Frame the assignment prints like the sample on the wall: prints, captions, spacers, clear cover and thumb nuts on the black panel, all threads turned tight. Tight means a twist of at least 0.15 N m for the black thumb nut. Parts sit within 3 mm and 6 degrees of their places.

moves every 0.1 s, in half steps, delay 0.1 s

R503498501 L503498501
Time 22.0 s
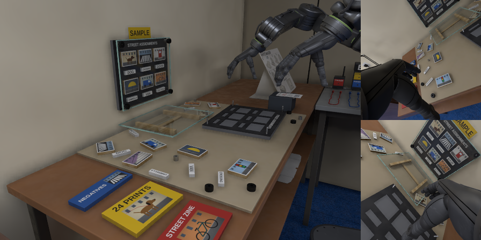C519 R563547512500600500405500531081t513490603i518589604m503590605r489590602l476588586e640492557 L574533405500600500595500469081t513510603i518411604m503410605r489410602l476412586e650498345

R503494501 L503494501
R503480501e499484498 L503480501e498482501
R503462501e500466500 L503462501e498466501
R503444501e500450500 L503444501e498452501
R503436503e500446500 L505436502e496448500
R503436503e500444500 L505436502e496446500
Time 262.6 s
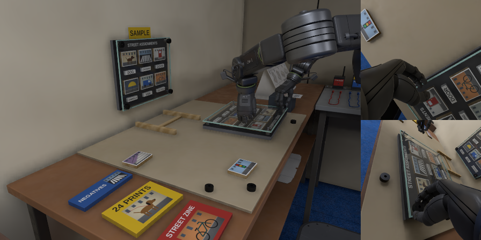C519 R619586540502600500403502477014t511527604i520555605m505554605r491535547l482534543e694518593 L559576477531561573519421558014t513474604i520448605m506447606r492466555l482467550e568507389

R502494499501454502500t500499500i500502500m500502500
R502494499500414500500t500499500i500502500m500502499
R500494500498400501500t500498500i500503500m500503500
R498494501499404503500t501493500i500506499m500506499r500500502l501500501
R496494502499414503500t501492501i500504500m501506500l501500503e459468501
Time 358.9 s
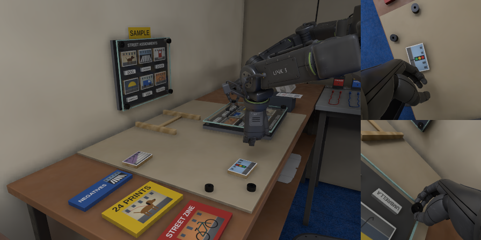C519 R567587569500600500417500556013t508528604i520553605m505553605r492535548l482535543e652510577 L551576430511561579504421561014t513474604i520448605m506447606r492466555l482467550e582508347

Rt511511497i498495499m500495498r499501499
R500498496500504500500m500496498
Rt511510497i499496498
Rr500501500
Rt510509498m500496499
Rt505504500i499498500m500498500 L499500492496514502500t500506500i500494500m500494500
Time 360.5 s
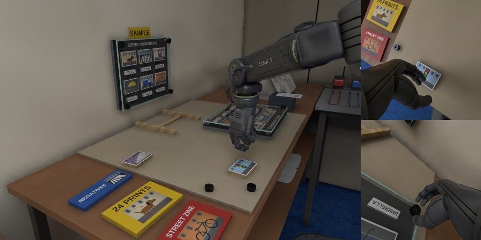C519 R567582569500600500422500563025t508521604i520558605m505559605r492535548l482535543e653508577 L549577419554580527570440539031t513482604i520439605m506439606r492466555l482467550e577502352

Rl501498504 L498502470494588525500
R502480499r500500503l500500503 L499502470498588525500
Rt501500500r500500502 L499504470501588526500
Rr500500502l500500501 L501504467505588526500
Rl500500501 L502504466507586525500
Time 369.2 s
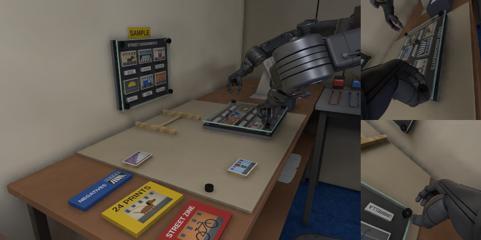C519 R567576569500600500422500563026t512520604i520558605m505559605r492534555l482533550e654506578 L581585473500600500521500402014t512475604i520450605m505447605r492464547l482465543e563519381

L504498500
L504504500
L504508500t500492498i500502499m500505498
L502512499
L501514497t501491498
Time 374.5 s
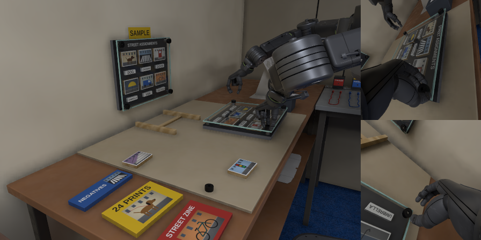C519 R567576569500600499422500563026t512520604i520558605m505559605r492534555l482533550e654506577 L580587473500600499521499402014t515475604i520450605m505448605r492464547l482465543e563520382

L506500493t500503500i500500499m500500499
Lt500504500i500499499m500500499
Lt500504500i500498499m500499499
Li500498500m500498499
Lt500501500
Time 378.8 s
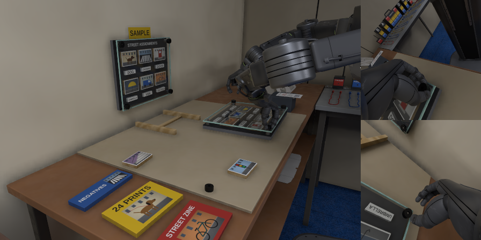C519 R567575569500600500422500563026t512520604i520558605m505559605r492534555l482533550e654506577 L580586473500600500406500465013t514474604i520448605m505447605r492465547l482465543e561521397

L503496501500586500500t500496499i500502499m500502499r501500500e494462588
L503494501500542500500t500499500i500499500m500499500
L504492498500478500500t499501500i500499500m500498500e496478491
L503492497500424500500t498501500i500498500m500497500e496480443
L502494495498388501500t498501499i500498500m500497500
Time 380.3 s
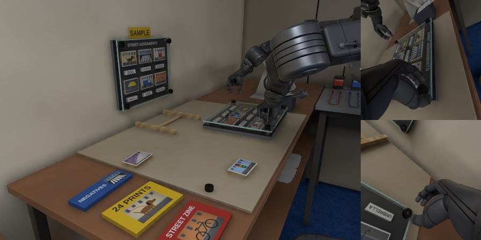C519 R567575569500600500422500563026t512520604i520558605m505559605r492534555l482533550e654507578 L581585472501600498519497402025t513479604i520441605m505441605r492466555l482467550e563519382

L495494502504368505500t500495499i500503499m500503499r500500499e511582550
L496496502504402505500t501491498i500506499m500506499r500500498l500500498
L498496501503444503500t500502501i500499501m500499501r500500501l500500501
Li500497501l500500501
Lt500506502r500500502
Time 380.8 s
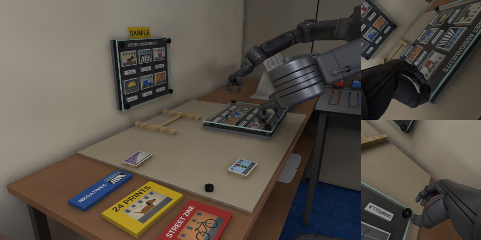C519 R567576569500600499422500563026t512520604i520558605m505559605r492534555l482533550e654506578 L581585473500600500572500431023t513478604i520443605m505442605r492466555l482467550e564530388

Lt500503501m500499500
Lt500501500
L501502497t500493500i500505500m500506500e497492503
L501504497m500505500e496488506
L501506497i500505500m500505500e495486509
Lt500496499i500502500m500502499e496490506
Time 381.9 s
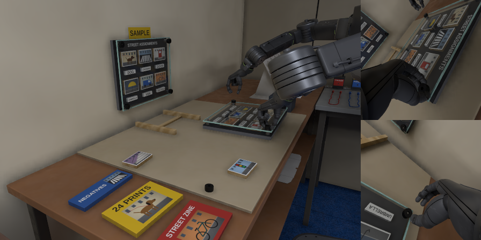C519 R567575569500600500422500563026t512520604i520558605m505559605r492534555l482533550e654506578 L581586473500600499544499410014t513474604i520448605m506446605r492466553l483467548e562520384

L503500497501624497500i499506498r500500498l500500498
L501498497503606497500r500500498l500500498e486348581
L496496500504582498500m501509496r500500498e494386579
L492496501505562502500i500502499m501510496r500500498l500499498
L495496502503566503500
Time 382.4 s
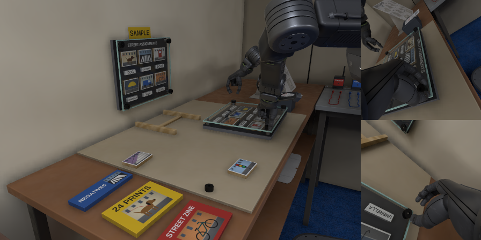C519 R567576569500600499422500563026t512520604i520558605m505559605r492534555l482533550e654506578 L581586472501600499469499405012t513473604i519450604m505446605r492467550l482467545e560496394

L496498502501586502500
L498498501501610497500t496486495i499504499m500508497r500499498l500499499
L500496500500626496500e498580540
L501496502502634495500
L501496502501636497500e500526598
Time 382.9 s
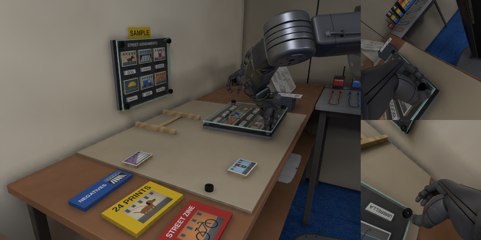C519 R567575569500600500422500563026t512520604i520558605m505559605r492534555l482533550e654506577 L580586472499600499417498444013t516472604i520448605m505446605r492466548l482466544e559512397

L503496503501614497500t497493498i499503499m500505498
L503494503501574497500t501500500i500500499m500501500
L503492503500514500500t500501500i500499500m500499500e500492515
L504492500500450500500t499501500i500498500m500498500e497484464
L504492498498404501500t498501500i500498500m500497500e497478429
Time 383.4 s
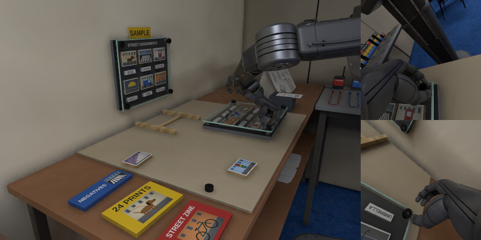C519 R567576569500600500422500563026t512520604i520558605m505559605r492534555l482533550e654506578 L580586473500600500400500495016t518475604i521447605m505446605r492466548l482466543e559512406

L503494497500378500500t498501499i500498500m500496500e499470410
L503496497500370500500t497506499i500494500m500494500r500500503l500500501
L504496498502370499500t497507500i500494501r500501503l501502503e503428448
L504496498504384498500l500501504
L504496498504410498500t498503501i500497501r500500504e506406517
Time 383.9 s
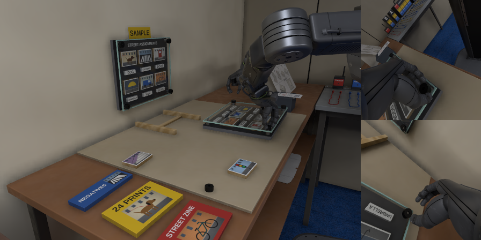C519 R567575569500600500422500563026t512520604i520558605m505559605r492534555l482533550e654506578 L580585473498600498437498423029t514481604i520440605m505439605r492466550l482467545e559501394

L505496498503432497500r500500504l500500502e505436522
L510496498502440495500
L510498498501426497500l500500501
L504498500502406499500t500497500i499503500m500503501r500500501l500500502
L493498499502382504500t500494499i499504499m500501500
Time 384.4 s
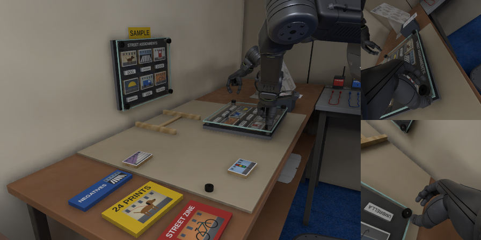C519 R567576569500600499422500563026t512520604i520558605m505559605r492534555l482533550e654506578 L582585473501600498483498401032t513483605i520439606m505438605r492467554l482467548e560505388

L489494500504368505500t500498500i500502500e523638472
L492494501504362505500t500499500m500501500e516612517
L495494502504376505500e508578547
L498496501503416503500
L500498500502456504500
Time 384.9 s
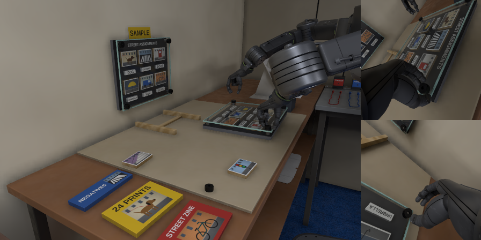C519 R567575569500600500422500563026t512520604i520558605m505559605r492534555l482533550e654506578 L581585473501600499564499423027t513480605i520441606m505441605r492467555l482467550e563526388

hold
hold
hold
hold
Le503508497
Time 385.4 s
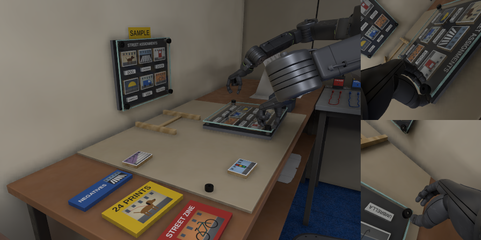C519 R567576569500600500422500563026t512520604i520558605m505559605r492534555l482533550e654506578 L580585473500600500573500431027t513480605i520441606m505441605r492467555l482467550e563527390

Le508524490
Lt500498500i500503500m500502500e515538485
L501502497t500495500i500507500m500505500
L501506497e505512496
Lt500495500m500505500
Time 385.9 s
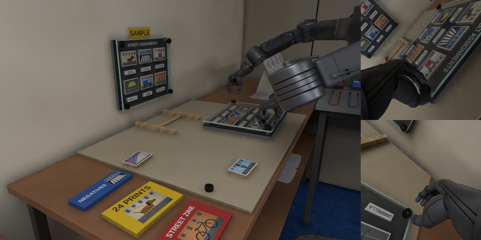C519 R567575569500600500422500563026t512520604i520558605m505559605r492534555l482533550e654506578 L580585473500600500572500431019t513476605i520446606m505445605r492467555l482467550e565532388

L502504499500502500500t500498499i499503499m500501499
L501502497500534500500t501491497i499506498m500504498r500499499l500500499
L503502497500576500500t501485495i498508497m500506497r500500497l501500498
L503500497500610500500t502484494i499508497m500507497
L503500497501626497500t501484495i499508497m500508497r500500498l501500498
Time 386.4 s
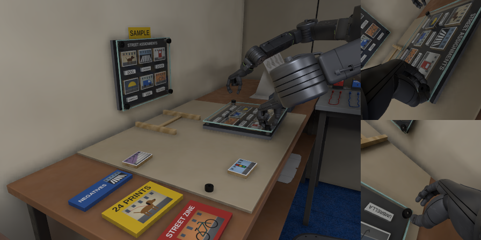C519 R567576569500600500422500563026t512520604i520558605m505559605r492534555l482533550e654506578 L581586473500600499547499412014t513474604i520449605m505446604r492466553l482467548e564526384

L503500497501626497500t501485495r500500498l500500498
L502498499503620497500r500500498l500500498
L499498498504604498500r500500498l500500498e477392552
L496498500504592500500e489450538
L494498501503594501500i499505499m500509497r500500498l500500498
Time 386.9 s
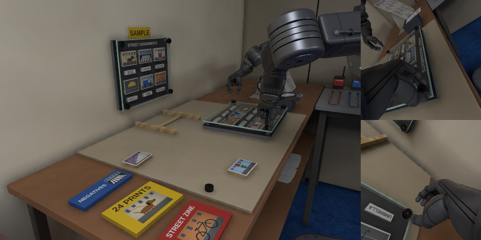C519 R567576569500600500422500563026t512520604i520558605m505559605r492534555l482533550e654506578 L581586472500600498468499405013t513473604i520450604m505446604r492466550l482467545e560506388

L496498502502606499500
L500498500501620497500e497554547
L501498502502630495500t497487496i498508497r499499499l500499499
L503498501503636497500e497530591
L503496501503634497500t497489497i498507498m500507498e499510606
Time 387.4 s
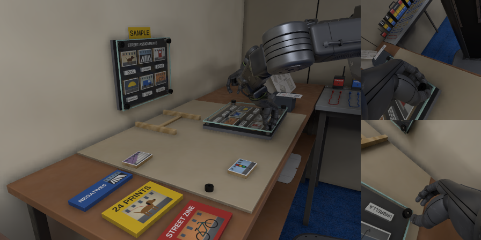C519 R567575569500600500422500563026t512520604i520558605m505559605r492534555l482533550e654506577 L580586472499600499410499457012t516473604i520449605m505447605r492466548l482466544e560514397

L503496501501604497500t499495498i500503499m500503499
L503494501499560498500t500500499i500499500m500499500r501501501l500501500e501488561
L503494501498494501500t500501500i500498500m500498500
L504492498498434501500t499501500i500498500m500497500
L503492497500394500500t499501500i500498500m500497500e498482422
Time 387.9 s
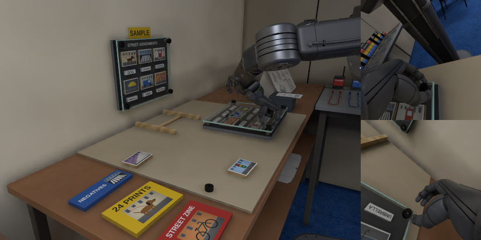C519 R567576569500600499422500563026t512520604i520558605m505559605r492534555l482533550e654506578 L580586473500600500401500486018t517476604i520446605m505445605r492467549l482467544e559513405

L503494497500374500500t498503500i500495500m500495500l500500501e500468412
L503496497500370500500t497507500i500493500m500495500r499500503l500500502
L504498498502372499500t496508500l500500502e503422457
L504498498504388498500t497505500m501498500r500501503l501500505e503408492
L505496498504408498500r500499503e503428503
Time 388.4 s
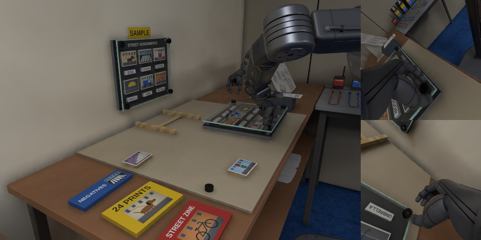C519 R567575569500600500422500563026t512520604i520558605m505559605r492534555l482533550e654506578 L580586473498600498447498415032t513483604i521439605m505439605r492467552l482467546e559501393

L510496498503422497500i499499500r500499503e503496472
L511496500503416497500r500499503
L506498499504402498500t500496500i500503500m500502500l500500501
L496496500503382503500i500503500e521636444
L492496501503368503500t500500501i500501500m500500501
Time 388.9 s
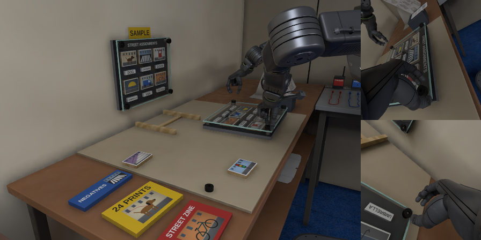C519 R567575569500600500422500563026t512520604i520558605m505559605r492534555l482533550e654506578 L582586472501600498506498400028t513481604i520441605m505440605r492466555l482467550e561513384

L492494501504362505500t500499500i500501500m500501500e518610520
L495494502504376505500t500492499i499505499m500504499r500500499l500500499e509578549
L498494501503416503500t500499500i500501500m500501500r499500500l500501500
hold
L502500499501484502500t500503501l500500501
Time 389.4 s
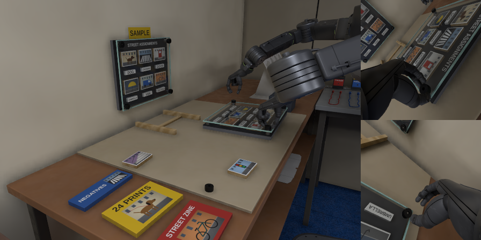C519 R567576569500600499422500563026t512520604i520558605m505559605r492534555l482533550e654506577 L581585473501600500571500430024t513479604i520443605m506442605r491466555l482468550e563528389

L501500497
hold
Lt500497500i500502500m500502500r501500500
L502502499t500494500i500505500m500505500e496492506
L502506499t500494500m500505500e495490509
Lt500498500m500503500e495488509
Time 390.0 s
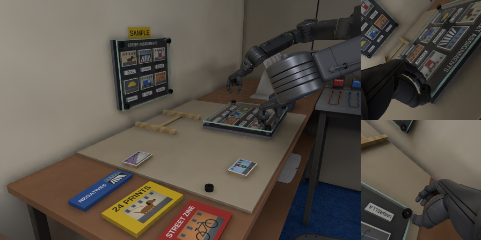C519 R567576569500600500422500563026t512520604i520558605m505559605r492534555l482533550e654506578 L580585473500600500572500431019t513476605i520445605m506444605r492466556l482467551e563527390

L501504497500502500500t500495498i500502499m500502499l500500499
L501502497500534500500t501488496i499504498m499505497r500500498l500500498
L501502497500574500500t502482494i499507498m499508497l501500498
L500502496500610500500t501483494r500500497l501500498e492422453
L500500496500628500500l501500498
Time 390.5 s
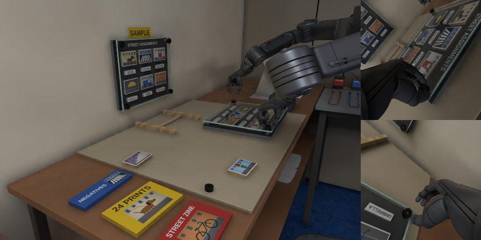C519 R567575569500600500422500563026t512520604i520558605m505559605r492534555l482533550e654506578 L581586473500600499555499416014t514473604i520448604m505446604r492466554l482467549e562521386

Re498500501 L501500497502628499500t500485495i499506498r500500498e483366521
L501498497501620497500m501508497r499500498l500500498e485344570
L499498498503596497500t500486495r499500498l500500498e494348599
L494496501504568500500e500396579
L493496503503548503500i500502499m500509497r500500498l500500498
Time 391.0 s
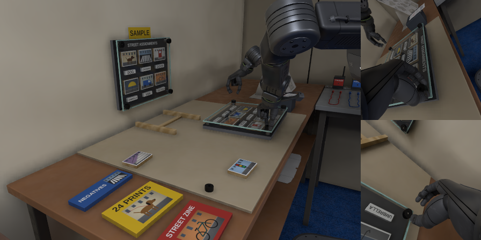C519 R567576569500600500422500563026t512520604i520558605m505559605r492534555l482533550e654506578 L581586472501600498475499403012t512473604i519451604m505446605r491466551l482467546e560494396

L495496502503542503500
L496498502501562502500
L498498501502588499500t497485495i499504499m500507497r500499498l500499499
L498498501501612497500e498598505
L500498500500626496500
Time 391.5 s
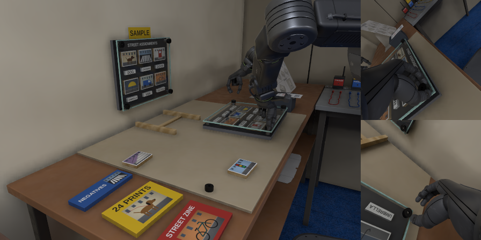C519 R567575569500600500422500563026t512520604i520558605m505559605r492534555l482533550e654506577 L580586472498600499437498422012t516472604i520449604m505446605r492466548l482466544e559507393

L501498502500634496500t494487495i498506498m500508497r500499499l500499499e499548581
L502496504503634497500t495489496i498505498m500507497e501520600
L503496503503604497500t498495499i499502500m500503499
L504494505501560497500t501500500i500499500m500499500r500501500l500501501
L503492503500494500500t501501500i501499500
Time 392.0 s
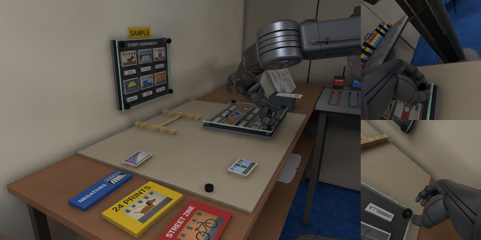C519 R567576569500600500422500563026t512520604i520558605m505559605r492534555l482533550e654506578 L580586472500600500400500495014t516473604i520448605m505446605r492465547l482465543e559512408

L505492502500434500500t500501500i500498500m500498500e498490451
L504492498500392500500t498501500i500498500m500497500e497478420
L503494497502374499500t498504499i500496500m500495500r500500501e500466417
L503496497502370499500t497507499i500494500m500495500r500501502l500500502
L502496499502372499500t497507500i500494500r500500504l501500503e504416470
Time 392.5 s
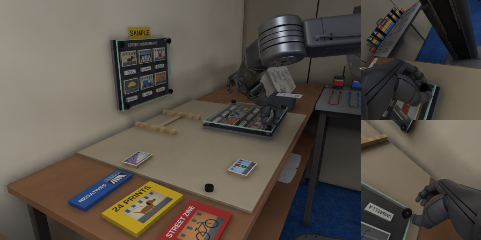C519 R567576569500600499422500563026t512520604i520558605m505559605r492534555l482533550e654506578 L580585473499600499416499446022t516477604i521444605m505441605r492466548l481466544e559507396

L504496498504398498500i499496500
L504496500504428498500t498502501r500499504l501501504e506410528
L504496498504452498500r500499503e509422544
L504498498501464497500r500499503e508446538
L508498499501468497500r500500502l500500501
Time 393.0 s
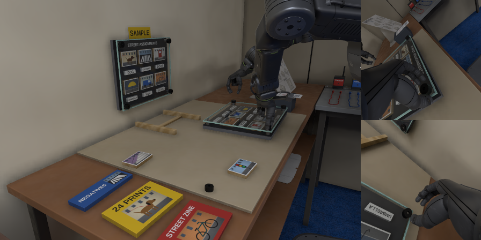C519 R567576569500600499422500563026t512520604i520558605m505559605r492534555l482533550e654506578 L580585473499600500462499408032t513483605i520439605m505439605r492466553l482467549e560489400

L512498497500456496500l500500501
L507500497500430500500t500498500
L496498495501402502500
L488496499502380504500t500492499i500502500m500502500l500500499e521650440
L489496500502366505500t500498500l500499500e519628485
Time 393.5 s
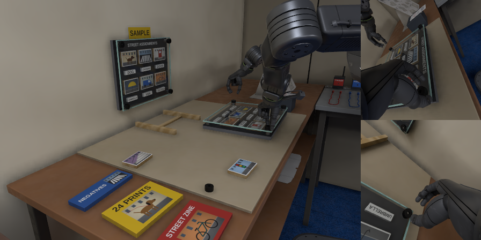C519 R567575569500600500422500563026t512520604i520558605m505559605r492534555l482533550e654506578 L582586473501600498503498400031t513482605i520439605m505439605r492466555l482467550e561513384

L492496501502362505500t500495499i500501500e514604531
L496494502504388505500t501490497i500504499m500504499r500500498l500500499e507568550
L500496500503430503500t500499499i500500501m501500500r500500501l500501500
Lt499505501i500500501m500500501
L502498499501488502500m500499501l500500501
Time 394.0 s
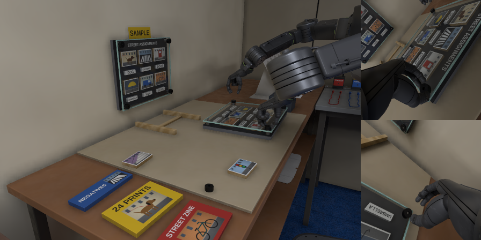C519 R567576569500600499422500563026t512520604i520558605m505559605r492534555l482533550e654506577 L580585473500600500571500429022t513476603i520441605m505442604r492466555l482467549e563527389

Lt500504501
Lt500501500
hold
L504500498
Le505514496
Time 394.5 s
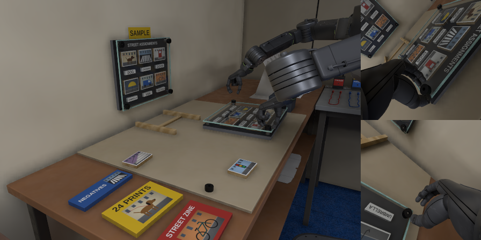C519 R567576569500600500422500563026t512520604i520558605m505559605r492534555l482533550e654506578 L580585473500600500573500431027t512480604i520441606m505441605r492466556l482467550e563527390

Le512532488
L501502497t500497500i500505500m500503500e515538485
L501504497t500495500i500506500m500505500e510526489
L501508497i500506500m500505500e503508497
Lt500496500m500504500
